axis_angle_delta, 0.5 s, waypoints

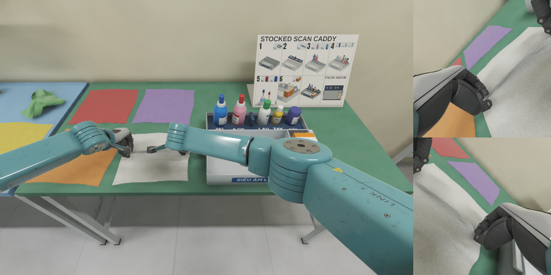R 561 83 16, 1 0 -100, 100 0 1, 0, tips 16 37 122, 21 49 124, 4 53 121. L 561 287 14, 1 0 -100, -100 1 -1, 9, tips 16 -29 123, 21 -53 123, 4 -53 124. Base. Head 0 49. Camera 132 -1 577, 66 0 -75, 0 -100 0

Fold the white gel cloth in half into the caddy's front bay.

right position: -0.1 0.0 -0.3; rotation: -0.26 0.97 0.02 0.4; thumb: 0.3 2.7 -1.2; index: -0.3 -2.3 -1.2; middle: 0.0 -0.7 -0.1
left position: 0.1 0.1 -0.4; rotation: -0.48 -0.43 0.76 0.1; gripper: 0.0; thumb: 0.3 -3.1 -1.2; index: -0.1 1.5 -0.7; middle: 0.1 1.3 -0.4
base: 0.0 0.0 0.0
head: -0.2 0.0
